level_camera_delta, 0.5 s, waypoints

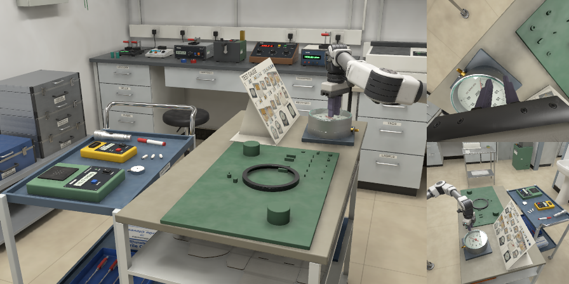R 444 506 1668, 1 100 -1, -79 0 -61, 23. Base. Camera 632, -1 35 94, 100 2 0

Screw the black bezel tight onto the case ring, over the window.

R363520368500452500502 B500500500
